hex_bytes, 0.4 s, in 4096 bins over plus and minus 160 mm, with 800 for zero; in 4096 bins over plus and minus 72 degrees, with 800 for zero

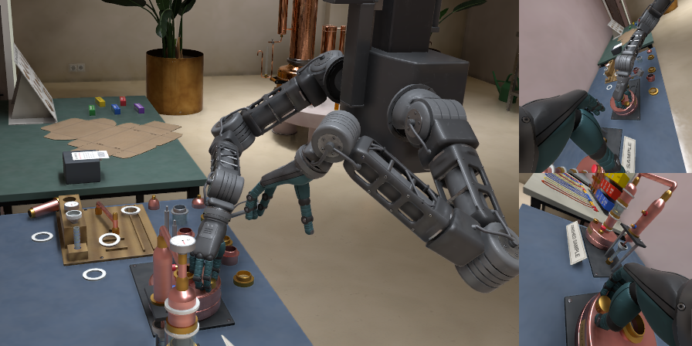R -77 766 1335, -1 100 1, -37 0 -93, 33, tips 15 23 124, 23 71 125, 7 71 125, -10 40 66. L 71 519 1149, 0 100 1, 82 1 -58, 96, tips 15 12 123, 21 -106 124, 4 -106 125, -13 -107 122. Base. Camera 851, 2 35 94, 100 -5 0

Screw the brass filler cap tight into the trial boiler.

7F07FB8077FA7FF437A6D800800800800800800800800800800800800800800800800800800000800800800800800800800800800800800800800800800
